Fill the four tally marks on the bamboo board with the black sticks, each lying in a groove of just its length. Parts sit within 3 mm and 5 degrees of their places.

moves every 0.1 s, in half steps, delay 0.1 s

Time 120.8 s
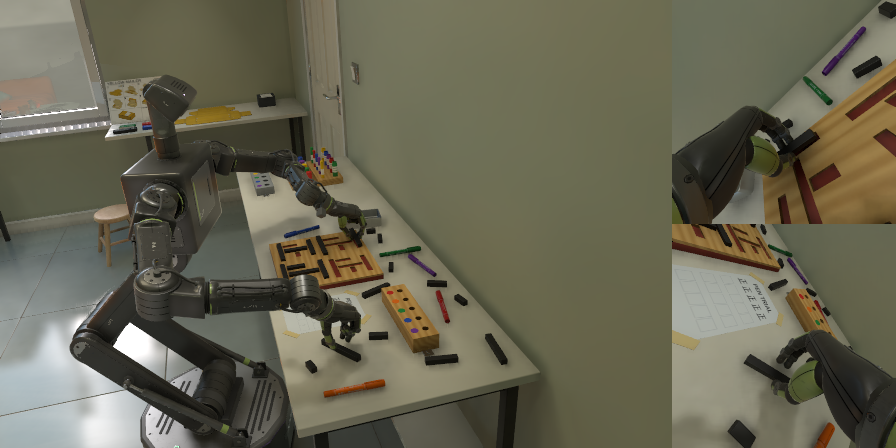C525 R490702514501600501566498575026t515526624i524568625m506568625r490541566l479539560e402641481 L504699653520597512404522484010t515468624i524442625m506444625r490457556l478458551e442654715

R499524502 L498500494
R499512502 L499498496
hold
hold
R498496501 L498502501494502500500
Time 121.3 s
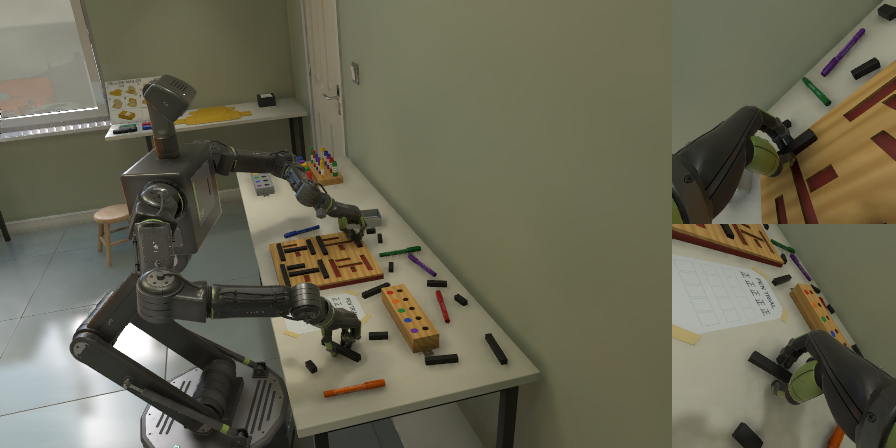C525 R490706514501600501566498575027t515526624i524568625m506568625r490541566l479539560e403643482 L504699652521597511404522483010t515468624i524442624m506444625r490457556l478458551e442655714

R498490501t500505500i500496500m500495500 L497502503488500501500
L494502502491500505500
Rt500505500i500496500m500495500 L494500500494500510500
Rt500504500i500496500m500495500 L499502502495500520500
Rt500504500i500496500m500495500 L505502503494500524500
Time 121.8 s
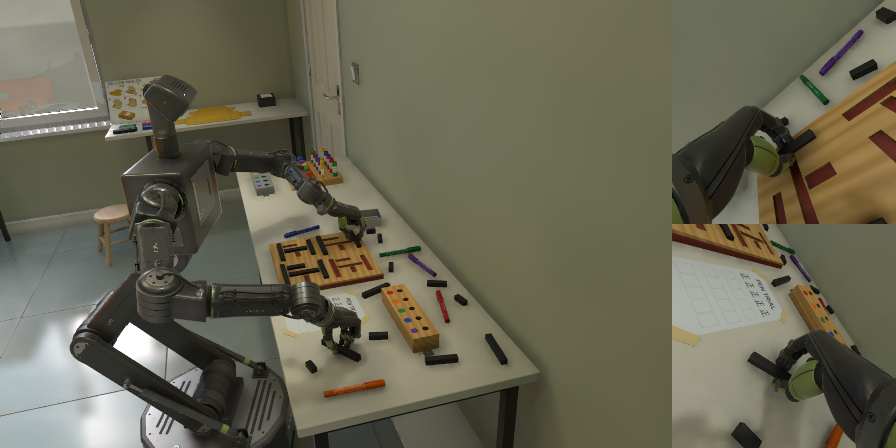C525 R490705514501600501566498575017t515531624i524563625m506562625r490541566l479539560e403643482 L503700652515599504403516482010t515468624i524442625m506443625r490457556l478458551e440654716

Rt500504500i500496500m500495500 L505500503495500520500
Rt500499500i500495500m500500499 L503498503495500514500
Ri500495500m500500499
Rt500506498i499499499m500497498
Rt501515496i499498498m500494498r500500498l500500498
